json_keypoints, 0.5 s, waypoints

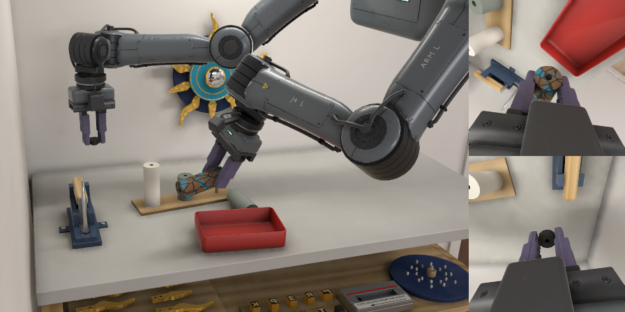R 600 -350 162, 0 0 -100, 99 17 0, 25. L 379 -96 146, 36 -23 -90, -26 91 -33, 37. Base. Camera 717 964 609, -31 -88 -35, -95 32 3
{"right": {"points": [599.8, -349.2, 281.8, 577.4, -353.4, 161.8, 622.1, -345.9, 161.8]}, "left": {"points": [335.4, -68.7, 254.5, 371.7, -70.3, 136.7, 386.2, -121.6, 155.4]}, "base": [0.0, 0.0, 0.000]}

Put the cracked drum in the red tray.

{"right": {"points": [600.0, -349.4, 282.0, 585.3, -352.2, 162.0, 614.7, -347.3, 162.0]}, "left": {"points": [258.3, -72.4, 199.2, 314.0, -64.5, 92.1, 310.3, -94.2, 92.2]}}
